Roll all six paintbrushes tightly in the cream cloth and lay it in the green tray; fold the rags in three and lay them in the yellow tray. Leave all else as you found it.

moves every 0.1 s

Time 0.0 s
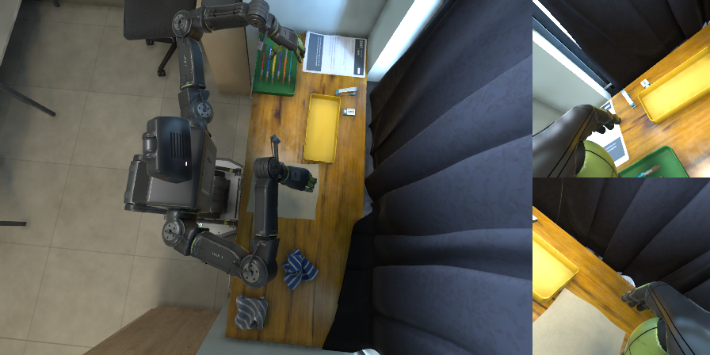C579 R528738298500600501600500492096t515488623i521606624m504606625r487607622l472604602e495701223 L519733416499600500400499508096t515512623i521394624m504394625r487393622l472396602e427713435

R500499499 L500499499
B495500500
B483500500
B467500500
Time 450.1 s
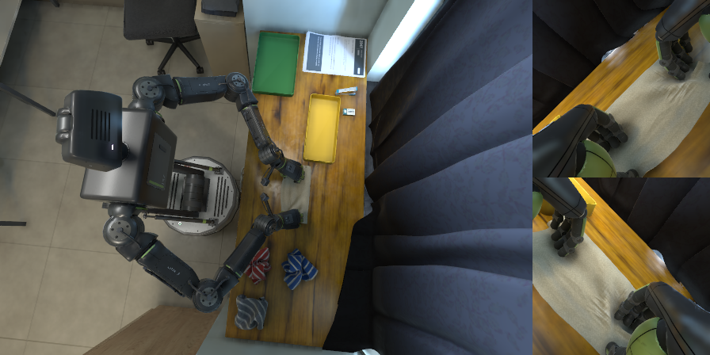C579 R525788266502600504598497521031t515525624i521571625m504571625r487572621l473574610e454719202 L526789307501600496405502533037t515481625i521429625m504428625r487428622l472426609e470734387

R497503500t499493501i500502500m500502500 Lt500506500
R497503499t499493501 L497502502500500500500
Rt499493501 Lt500503500
R497502499t499492501
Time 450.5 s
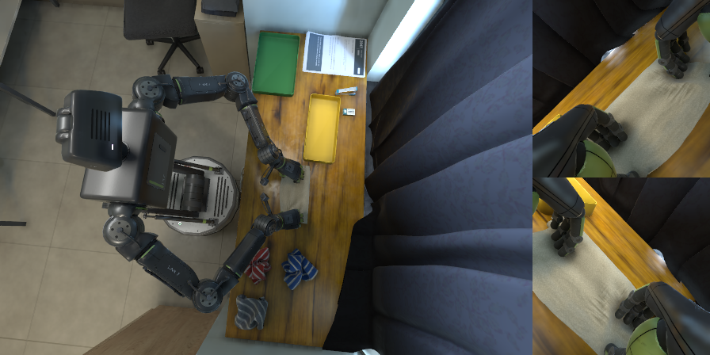C579 R525788266501600504598498521035t516523624i521573625m504573625r487574621l473576610e454719202 L525789307501600496405502533041t516483624i521427625m504427625r487426622l472424609e469735387

Lt499502500
Rt498493500 Lt500498500i500502500m501501500r500507500l500506500
Lt500493499i500504499m501502499
Lt500490499i500505499m500503499
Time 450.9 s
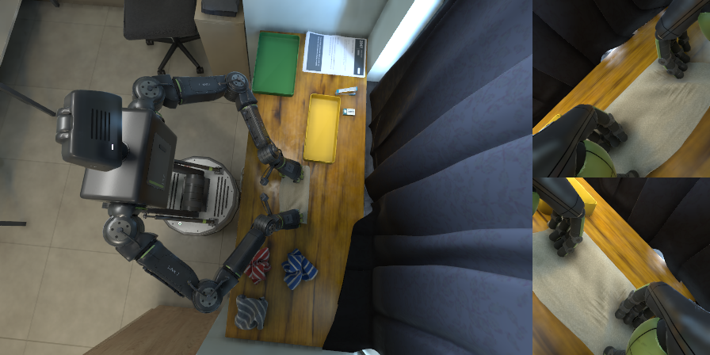C579 R525788266501600504598498521038t516520624i521573625m504573625r487574621l473576610e454719202 L525789307501600496405502533039t516482624i521428625m504427625r487429622l472427609e469735387

Ll500502500
Lt500496500m500502500r500501500l500502500
Rt498496501i500501500 Lr500502500l500503500
Lt499501500
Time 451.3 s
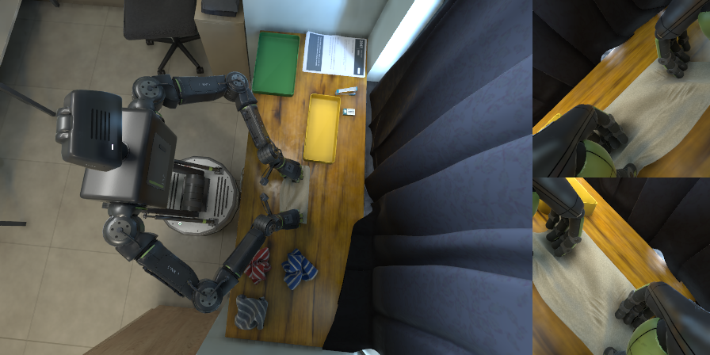C579 R525788266501600504598498521039t516519624i521573625m504573625r487574621l473576610e454719202 L525790307501600496405502533028t516474623i521432625m504430625r487434622l472432609e469735387

Rt497497501 Lt499502501i500500501r500502500l500502500
R498499500 L499498501m500501501r500502500
R497495499 L499494501t499503501l500501500
R498489498t498498500 L499488500t499501500i500501500m500502500r500502500l500502500
R498483497t501502499 L499482499r500502500l500502500
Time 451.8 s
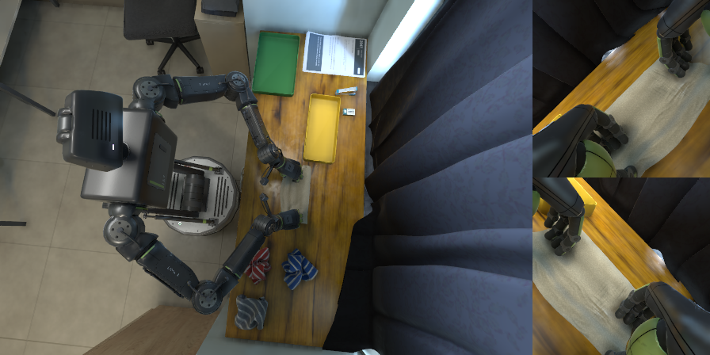C579 R524786266501600504598498521042t513516625i521573625m504573625r487574621l473576610e453718201 L525788307501600496405502533029t515476624i521432625m504431625r487436622l472434609e469734388

R497480492499501500500t502503499 L501481499500499500500t500501500i500499500m499500500r500499500l500499500
R497479487t502503499 L502483498501497500500t500503500i500497500m500497500r500493500l500493500
R498479483499501501500t501502500 L503485496501497500500t500507500i500492500m500492500r500490500l500488500
R498479482499501501500 L504486494501497500500t500504500i500495500m500495500r500490500l500491500
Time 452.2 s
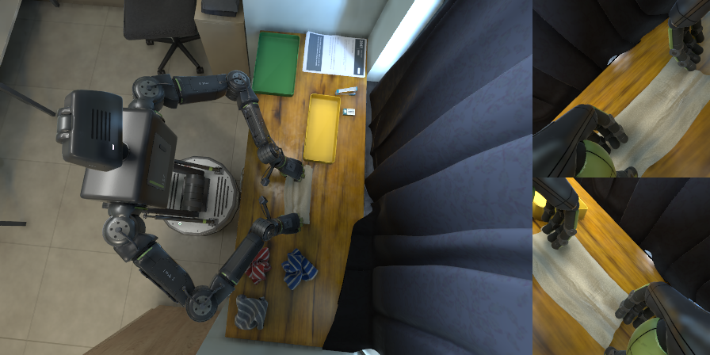C579 R523778261501600503598499520038t515520624i521573625m504573625r487574621l473576610e451713197 L526781306501600497405502530035t515479624i521429625m504429625r487431622l472428610e471731386

R497480481498501501500 L506489493501496500500t500506500i500493500m500493500r500490500l501491500
R496481481499501500500t500499500i500501500m500501500r500501500l500501500 L507491490501496500500i500496500m500496500r500494500
R495483480499501500500 L508495488501496500500t500504500i500496500m500496500r500495500l500496500
R495484479499501500500t500498500i500501500m500502500 L508497487500496500500t500504500i500497500m500497500r500496500l500497500
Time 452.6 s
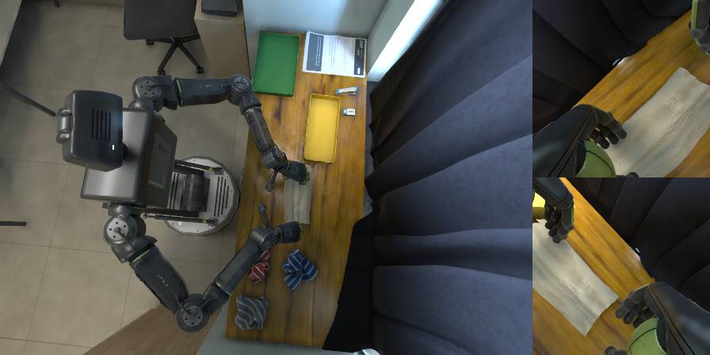C579 R522771253500600502598499518039t515520624i521574625m504574625r487575621l473576610e446709192 L529777303501600498403501525046t515484624i521422625m504422625r487422622l473420610e474730380

R495484479500502500500i500501500m500501500 L508498486500496500500
R496484479i500501500m500501500r500501500l500501500 L508497486500495500500t500503500i500497500m500497500r500497500l500497500
R495484479499501500500 L508497486500495500500
R495484479499501500500t500499500i500501500m500501500r500502500l500502500 L508498486501496500500t500502500i500497500m500497500r500498500l500498500
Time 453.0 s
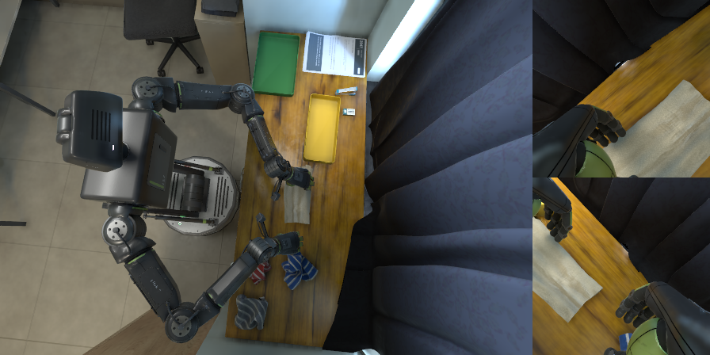C579 R520764242500600501599500516042t515519624i521575625m504575625r487576621l473577610e440706186 L533777296500600499402500518054t515488624i521419625m504419625r487418622l472416610e476729371

R496484479 L508498486501496500500
R496484480500501500500t500499500i500501500m500501500 L508498486500496500500t500502500i500498500m500498500r500498500l500498500
R496485482499501500500 L507498488500496499500e503494481
R496488485499501500500 L506498490500497499500t500502500i500499500m500499500
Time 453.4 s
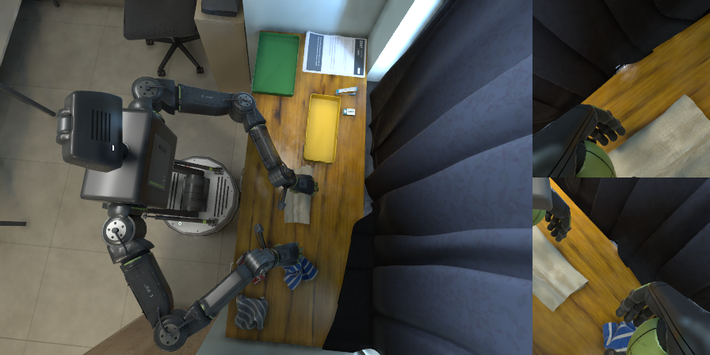C579 R519758234501600501599499515043t515518624i521576625m504576625r487577621l472579610e434703183 L536777290499600500401500512057t515489624i521417625m504417625r487416622l472414610e477728362

R497491489 L504498493500498500500
R498493493 L503499496500498500500
R499495497 L501498498
hold
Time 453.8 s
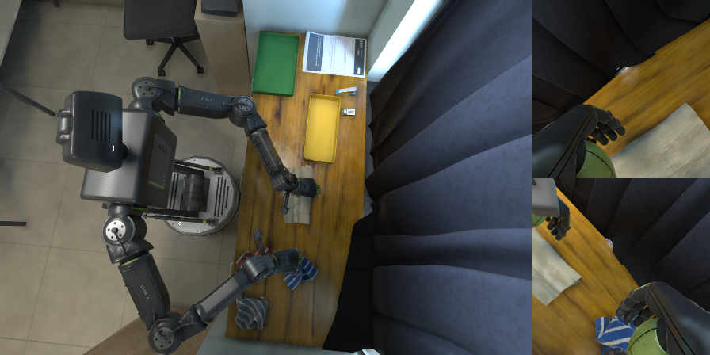C579 R518755229500600500599500514044t515518624i521576625m504576625r487577621l472579610e432702181 L538776287500600500400500509059t515491624i521416625m504416625r487416622l472413610e478727358

R499499501
L499499501
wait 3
L500499501
hold
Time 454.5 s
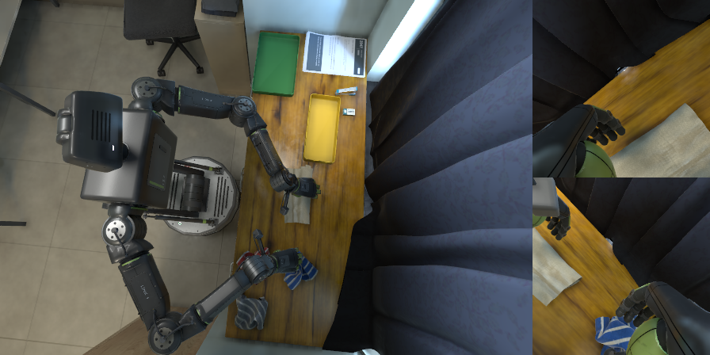C579 R518755229500600500599500514044t515518624i521576625m504576625r487577621l472579610e432702181 L539776287500600500400500509059t515491624i521416625m504416625r487416622l472413610e478727358

L499499501
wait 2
L500500501i500499500m500499500
L501502501r500499500l500499500
L502503501500499500500
